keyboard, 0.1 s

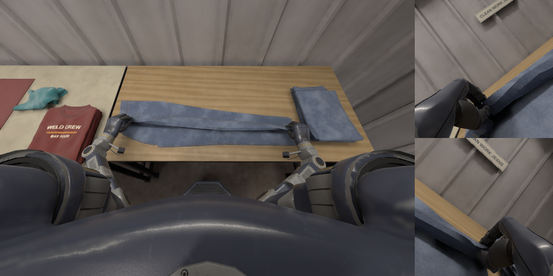R 441 670 363, 0 73 68, 0 -68 73, 1, tips 15 36 125, 21 52 126, 5 51 126, -13 47 122, -27 49 109. L -434 669 399, 17 73 66, -18 68 -71, 0, tips 19 -47 120, 21 -62 126, 3 -57 126, -13 -52 122, -28 -54 110. Base. Head 0 66. Camera 1537, 0 91 41, 100 0 0

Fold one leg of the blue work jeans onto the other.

R> x1 thumb -1 -2 1 index 0 2 1 middle -1 2 0 ring 0 1 1 little -1 1 1 L> thumb 0 2 1 index 0 -1 1 little 0 -1 0
